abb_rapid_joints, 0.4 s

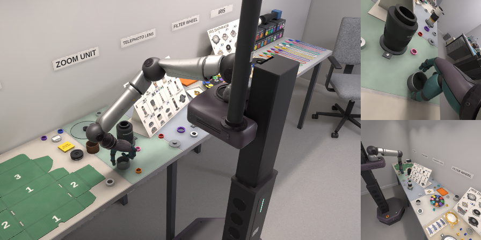R joints -17 104 58 62 94 -92 2, 419 272 35, 0 0 -100, -18 -98 0, 72, tips 15 3 124, 24 90 126, 7 90 126, -10 40 66, -22 39 60. Torso joints 912. Base. Camera -536 944 1056, 55 -61 -57, -72 -69 3
MoveAbsJ [-17.1,104.0,57.9,61.9,93.6,-92.4,2.1], vmax, fine, tool0;
g_MoveTo 72.0;
Set_thumb [15.0,3.3,124.4];
Set_index [23.7,90.2,125.6];
Set_middle [6.7,90.3,125.9];
Set_ring [-9.8,40.2,65.6];
Set_little [-21.6,38.8,59.5];
Set_torso [911.9];
Set_base [0.0,0.0,0.0];

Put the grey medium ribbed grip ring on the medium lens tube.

MoveAbsJ [-17.5,104.7,57.7,60.8,93.3,-91.9,1.7], vmax, fine, tool0;
g_MoveTo 65.5;
Set_thumb [15.0,9.3,124.4];
Set_index [23.7,85.2,125.6];
Set_middle [6.7,84.3,125.9];
Set_ring [-9.8,40.2,65.7];
Set_little [-21.4,38.7,59.7];
Set_base [-0.1,0.1,0.0];
